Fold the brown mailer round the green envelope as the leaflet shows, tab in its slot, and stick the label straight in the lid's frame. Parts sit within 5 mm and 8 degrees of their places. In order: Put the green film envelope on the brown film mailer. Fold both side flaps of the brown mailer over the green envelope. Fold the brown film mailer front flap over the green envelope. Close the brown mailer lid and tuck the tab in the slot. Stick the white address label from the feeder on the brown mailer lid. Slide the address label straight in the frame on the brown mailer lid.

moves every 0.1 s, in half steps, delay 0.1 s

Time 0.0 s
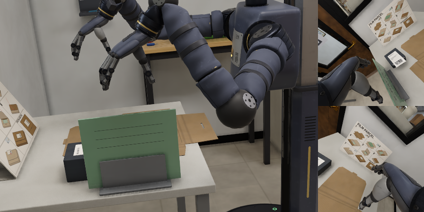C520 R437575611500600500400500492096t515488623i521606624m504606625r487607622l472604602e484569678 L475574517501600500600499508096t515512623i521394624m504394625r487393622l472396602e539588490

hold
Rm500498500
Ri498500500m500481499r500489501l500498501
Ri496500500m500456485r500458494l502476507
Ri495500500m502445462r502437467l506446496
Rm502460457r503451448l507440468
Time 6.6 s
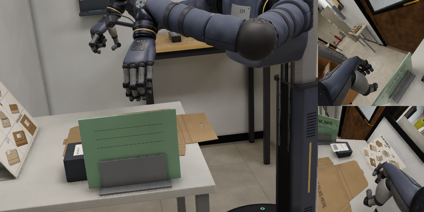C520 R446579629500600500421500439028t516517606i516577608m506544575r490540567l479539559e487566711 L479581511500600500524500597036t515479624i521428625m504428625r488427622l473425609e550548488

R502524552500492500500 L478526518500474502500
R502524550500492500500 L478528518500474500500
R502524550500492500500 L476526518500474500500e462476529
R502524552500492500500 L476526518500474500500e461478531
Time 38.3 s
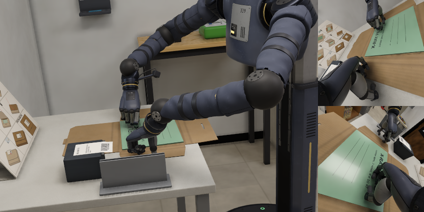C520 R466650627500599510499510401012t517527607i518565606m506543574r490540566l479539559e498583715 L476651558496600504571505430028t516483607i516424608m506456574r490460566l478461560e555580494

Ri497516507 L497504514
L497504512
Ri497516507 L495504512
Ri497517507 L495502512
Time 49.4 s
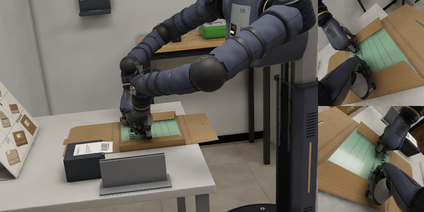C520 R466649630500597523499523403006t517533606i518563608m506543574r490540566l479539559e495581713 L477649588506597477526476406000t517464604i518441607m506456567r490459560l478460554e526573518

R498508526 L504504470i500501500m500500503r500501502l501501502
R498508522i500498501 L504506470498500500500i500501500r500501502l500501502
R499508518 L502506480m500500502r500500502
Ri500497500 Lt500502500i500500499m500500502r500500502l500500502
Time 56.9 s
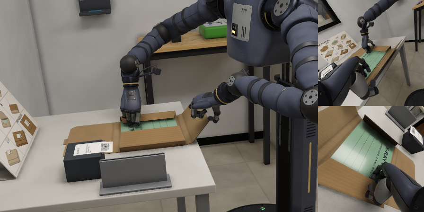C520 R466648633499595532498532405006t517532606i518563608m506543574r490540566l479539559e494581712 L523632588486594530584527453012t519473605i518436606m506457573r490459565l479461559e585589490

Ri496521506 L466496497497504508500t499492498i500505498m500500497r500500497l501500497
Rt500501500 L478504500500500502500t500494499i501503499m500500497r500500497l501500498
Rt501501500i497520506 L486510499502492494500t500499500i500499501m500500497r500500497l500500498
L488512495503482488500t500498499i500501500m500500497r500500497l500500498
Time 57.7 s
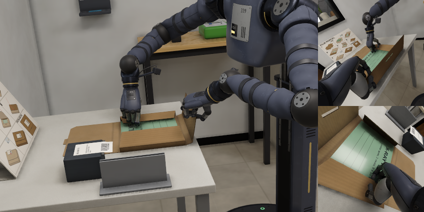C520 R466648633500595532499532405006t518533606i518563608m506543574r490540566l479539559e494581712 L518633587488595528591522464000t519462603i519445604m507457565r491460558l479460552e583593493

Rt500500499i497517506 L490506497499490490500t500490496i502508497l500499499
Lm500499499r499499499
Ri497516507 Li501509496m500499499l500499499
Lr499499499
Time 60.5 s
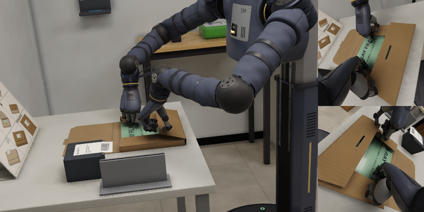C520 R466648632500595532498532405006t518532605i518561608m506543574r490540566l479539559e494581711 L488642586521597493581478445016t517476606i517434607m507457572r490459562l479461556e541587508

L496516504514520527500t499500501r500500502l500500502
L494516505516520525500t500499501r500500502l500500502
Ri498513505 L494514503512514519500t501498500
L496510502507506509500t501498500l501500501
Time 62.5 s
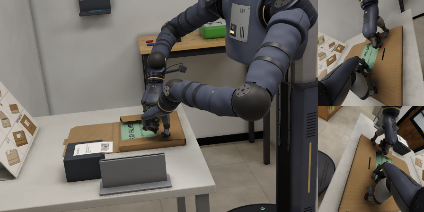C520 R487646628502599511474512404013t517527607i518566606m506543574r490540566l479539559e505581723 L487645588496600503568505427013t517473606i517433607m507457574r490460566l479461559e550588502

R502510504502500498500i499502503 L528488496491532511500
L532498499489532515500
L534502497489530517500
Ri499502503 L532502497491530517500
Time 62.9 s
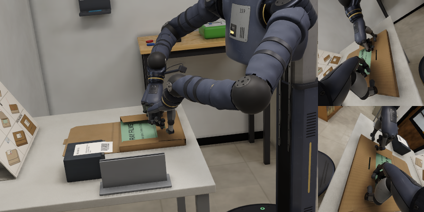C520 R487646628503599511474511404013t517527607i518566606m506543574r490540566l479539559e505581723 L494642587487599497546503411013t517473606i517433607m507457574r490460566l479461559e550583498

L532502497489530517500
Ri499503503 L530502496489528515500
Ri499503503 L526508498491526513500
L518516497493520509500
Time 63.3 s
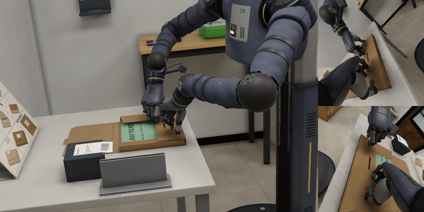C520 R487646628503599511474511404013t517527607i517566607m506543574r490540566l479539559e505581723 L501642586474596494525501403013t517473606i517433607m507457574r490460566l479461559e553581495

L508524497498510504500
Ri499504504 L502532498
L498536500500500500500
Ri499504503 L498534500
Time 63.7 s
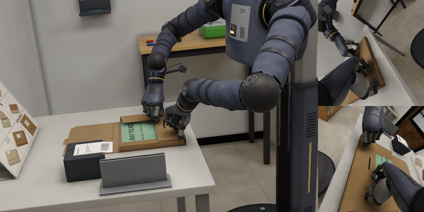C520 R487646628503599511474511404013t517527607i517566607m506543574r490540566l479539559e505581723 L502646585470595494518500402012t517473606i518434606m507457574r490460566l479461559e554582495

Lt501501502i499498503
hold
L500532496t501500502i499498503
Lt502498501i500501502m500500498r500500498l500500498
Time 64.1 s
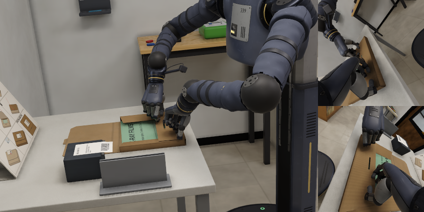C520 R487645628502599511474511404013t517527607i517566608m506543574r490540566l479539559e505581723 L502646586469595495518500402011t516472604i518435605m507457574r490460566l479461559e554582496

R496502506502500498500t499492500i498513502 Lt502497501m500500497r500500497
R489486515500502500500t499490501i498517501 Lm500500497r500500497l501500497
R476478524492506503500i498516500 Lt502499502m500500497r500500497
R465484533481512507500t500497500i500503499 Lt502501502i500500503m500500497r500500497l500500498
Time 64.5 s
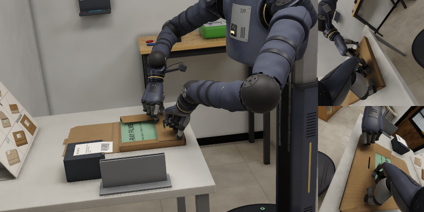C520 R486643630502600509472510404028t516519607i515580609m506543574r490540566l479539559e507578727 L502646586469595495518501402008t516469603i518436604m507457571r490460563l479461556e554582496

R459494541475516508500i501495499 Li499499503m500500497r500499498l500499499
R456498543471518510500t500500499 Lt501502502m500500499
R459502539471518512500 Lt501503502i499498503m500500501r500499500
R461506535473516512500i500498499 Lm500500502r500500501l500500501
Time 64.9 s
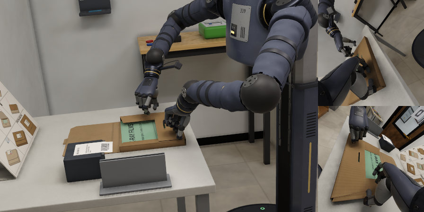C520 R478642638495599490461489409028t516517607i516578608m506543574r490540566l479539559e515568736 L502646586469595495518501402008t516470603i518436604m507456568r490460561l479460555e554582496

R472516526479510508500 Lt501503503m500500503r499500502l500500502
R487528511486504505500 Lt501502503
R497528494492502503500 Lt501501503i499498504
R498514480 Lm500500499r500500499
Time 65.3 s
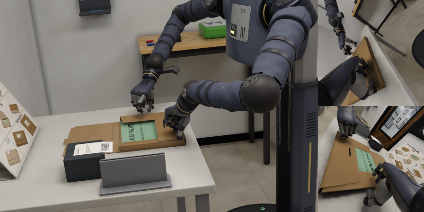C520 R473646642488597477456474414028t516517607i516576607m506543574r490540566l479539559e518569738 L502646586469595495518501402009t516470603i518436604m507457571r490460563l479460557e554582496

R498502474 Ll500500499
R500498476500500500500
R500498478
R500500478 Ll501500500
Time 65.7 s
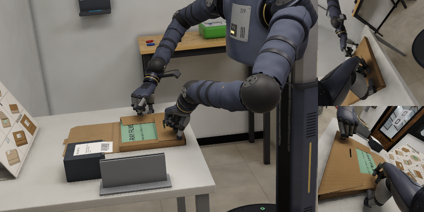C520 R473646639487596476456473414029t515516607i516576607m506543574r490540566l479539559e518572736 L502646586469595495518501402008t516470603i518436604m507457570r490460562l478460556e554582496

R499500482t502502499 Lt501502503m500500501r500500501l501500501
Rt503503499
R498496500502500498500t503503499 Lm500500502r500500502l500501501
R495492512504500496500 Lt501503503i499497504l500501501
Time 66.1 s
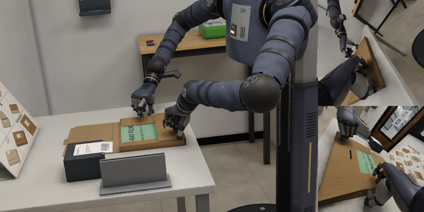C520 R474646637487596476456473414028t515517607i516576607m506543574r490540566l479539559e518573736 L502646586469595495518501402008t516470603i518436604m507457571r490460563l479460557e554582496

R495484518513500493500t503502499
R493472515521502490500t500499500 Lm500500501l500500501
R495472510519500490500
R498486504 Lr500500501
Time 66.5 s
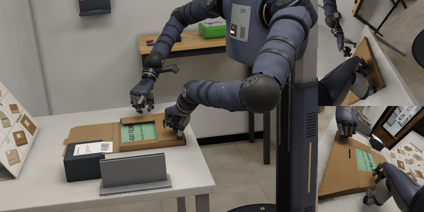C520 R473642640492599485455483412026t518519606i516576607m506543574r490540566l479539559e516569736 L502646586469595495518501402008t516470603i518437604m507457572r490460564l478461558e554582496

R498498500502500498500t499499500
hold
R498502498
hold
R501504488508500495500
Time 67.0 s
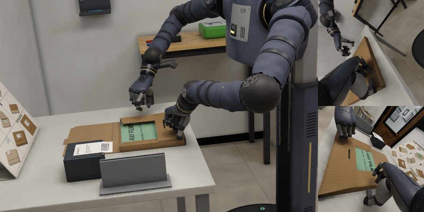C520 R473640641494599489455488412028t516517606i516576607m506543574r490540566l479539559e515567736 L502646586469595495518501402008t516470603i518437604m507457572r490460565l478461558e554582496

R506506472521500490500
R509506463527500486500e457542456
R509508459529500484500
R507516462531500485500
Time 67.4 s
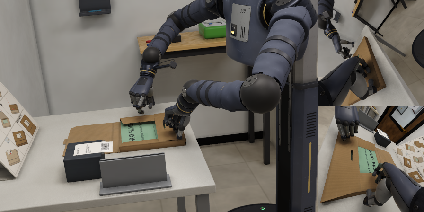C520 R475641636501600502454502411028t516517606i516576607m506543574r490540566l479539559e510574731 L502646586469595495518501402008t516470603i518437604m507457572r490460565l478461558e554582496

R504528472529500484500
R501528486523500488500
R498520502515500493500
R497510514
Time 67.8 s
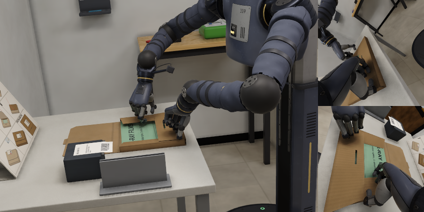C520 R477645631512597522456525414028t516517606i516576607m506543574r490540566l479539559e501583719 L502646586469595495518501402008t516470603i518437604m507457572r490460565l478461558e554582496

R497506518
R495504516
R495502508i500499500
hold
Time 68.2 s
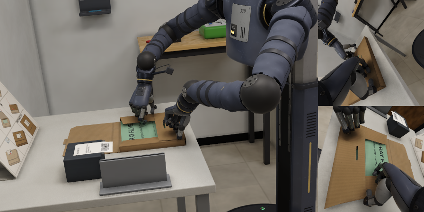C520 R477647634513596525456528415028t516517606i516577607m506543574r490540566l479539559e502582720 L502646586469595495518501402008t516470603i518437604m507457572r490460565l478461558e554582496

hold
R496502504i500499500
R496500506
R496496498i500498500
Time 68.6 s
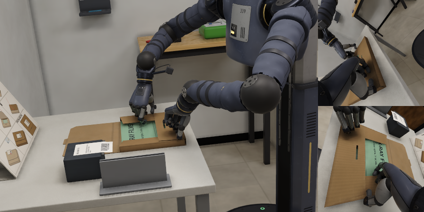C520 R477647635513596525456528414028t516517606i516577607m506543574r490540566l479539559e502581720 L502646586469595495518501402008t516470603i518436604m507457572r490460565l478461558e554582496

R493488487
R472468478494506503500
R444456469487512507500
R422470468490512505500i500501500
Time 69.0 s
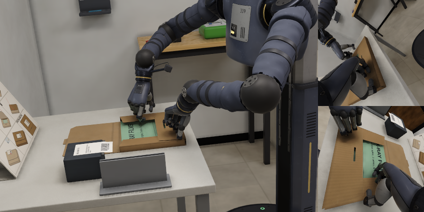C520 R474643633512597523454525415027t516517606i516575607m506543574r490540566l479539559e501581719 L502646586469595495518501402008t516470603i518437604m507457572r490460565l478461558e554582496

R408494466494512503500
R400506466494514503500
R398510468494514505500
R398510468496512506500
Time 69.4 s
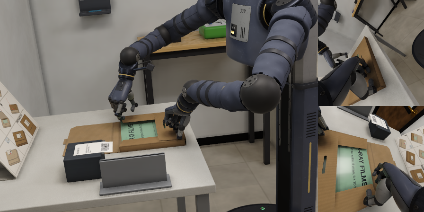C520 R453639625510598514444517419028t516517606i516576607m506543574r490540566l479539559e494584709 L502646586469595495518501402008t516470603i518437604m507457572r490460565l478461558e554582496

R398510468496512506500
R400512468496512504500e471504439
R400512468496514504500e469500433
R398510466496514506500e472500427
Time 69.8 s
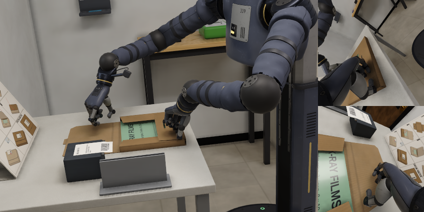C520 R434641619509599511437514424028t516517606i516576607m506543574r490540566l479539559e488586698 L502646586469595495518501402008t516470603i518437604m507457572r490460565l478461558e554582496

R400512466496512506500e474498422
R404514470496512506500
R412516473496510506500
R435526481498506504500
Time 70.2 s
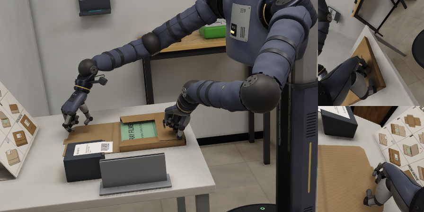C520 R412643612507600506429509430028t516517606i516576607m506543574r490540566l479539559e482585681 L502646586469595495518501402008t516470603i518437604m507457572r490460565l478461558e554582496

R461532491500504504500
R480524498
hold
hold
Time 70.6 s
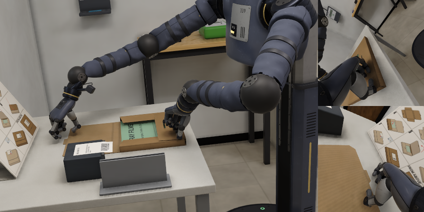C520 R403648609505600505427507432028t516517606i516576607m506543574r490540566l479539559e481584669 L502646586469595495518501402008t516470603i518437604m507457572r490460565l478461558e554582496

hold
hold
hold
R498504498
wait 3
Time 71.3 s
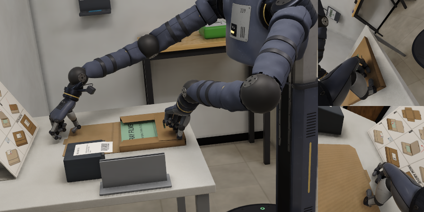C520 R403648609505600505427507432028t516517606i516576607m506543574r490540566l479539559e481584669 L502646586469595495518501402008t516470603i518437604m507457572r490460565l478461558e554582496

R498516498
R498526496
R504522498
R508508499
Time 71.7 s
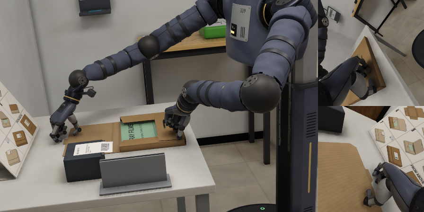C520 R404651608505600505427507432028t516517606i516576607m506543574r490540566l479539559e481586668 L502646586469595496518501402008t516470603i518436604m507457572r490460565l478461558e554582496

R512506503
R510506501
R506506500496498502500
R504506500494496505500
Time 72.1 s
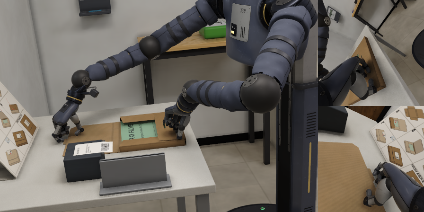C520 R405651609503600503427505432029t516517606i516579608m506543574r490540566l479539559e482587672 L502646586469595495518501402008t516470603i518437604m507457572r490460565l478461558e554582496

R504506498491494509500i500497500
R502506498491494509500
R502506496491492507500t500502500
R504506496492488505500t500504499i501495498m500500498r500500498l500501499
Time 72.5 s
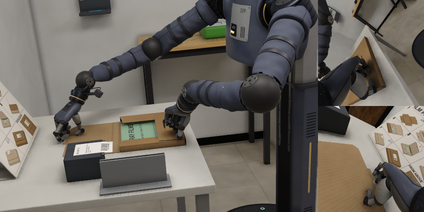C520 R406651609496600497430495429029t517518606i516579609m506543574r490540566l479539559e484589677 L502646586469595495518501402008t516470603i518437604m507457572r490460565l478461558e554582496

R504506494494482505500t500507499i501492498m500500497r500500497l501500497
R505508492496478504500m500500497r500500497l501501497
R509506491496476502500m500500497r500500497
R511506489498472500500t499501500i501493498m500500497r500500497l501500498
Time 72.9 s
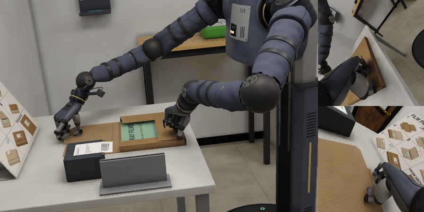C520 R405651609494600493440490421022t517524605i516579609m506544571r490540562l479540556e485590677 L502646586469595495518501402009t516470603i518437604m507457572r490460565l478461558e554582496

R515508487502470498500m500500497r500500497l500500498
R517508485504470494500t500493501i501497499m500500505r500500502l500500504
R517510485509470493500t500493501l499501504 Lt501502503
R515512487511474493500i501497500r500500503
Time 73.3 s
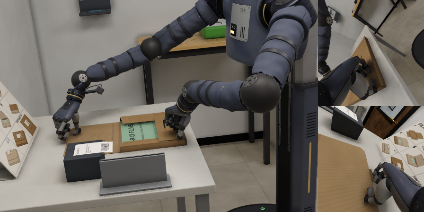C520 R406650608497600493454492412025t516521606i516578607m507543572r490540562l479539557e483588674 L502646586469595495518501402009t516471603i518437604m507457572r490460565l478461558e554582496

R507508493508484497500r500500502l500500501
Rr500500502
Ri500499500r500500502
Rl501499501
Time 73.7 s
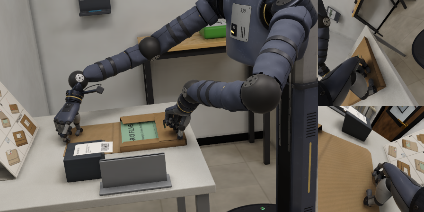C520 R408651607499600498462497407027t516518606i517575607m506544574r490540565l478540559e482587669 L502646586469595495518501402009t516470603i518437604m507457572r490460565l478461558e554582496

R496504500i499500500
R494494498498506500500
R492486497496514500500
R488486503500520500500i499501501
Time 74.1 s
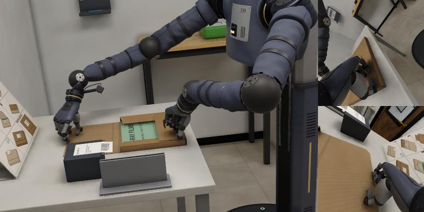C520 R408649607498600497459496409027t516517606i516575607m506544574r490540566l479539560e482587670 L502646586469595495518501402009t516470603i518437604m507457572r490460565l478461558e554582496

R483492513504524498500i500501500
R480498520506526495500i500501500e493486511
R482504529511526493500
R487510537513526493500
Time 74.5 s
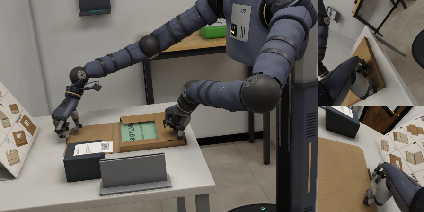C520 R405648612501600502441502419028t516517606i516576607m506544574r490540566l479539560e481585674 L502646586469595495518501402009t516470603i518437604m507457572r490460565l478461558e554582496

R493514538511524491500
R494510526506514495500
hold
R498504500
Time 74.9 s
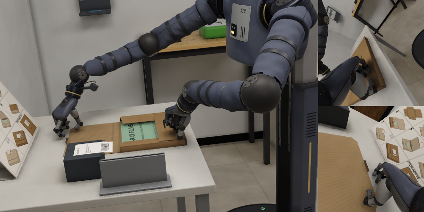C520 R404649618505600506433508427028t516517606i516576607m506544574r490540566l479539560e481584676 L502646586469595495518501402009t516470603i518437604m507457572r490460565l478461558e554582496

hold
R498506498
R498512498500500498500
R500518498
R504514500
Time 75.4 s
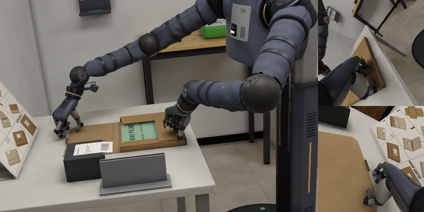C520 R405650617506600506433509427028t516517606i516576607m506544574r490540566l479539560e481584676 L502646586469595495518501402009t516470603i518437604m507457572r490460565l478461558e554582496

R508508503
R510506503
R510506501
R506504498
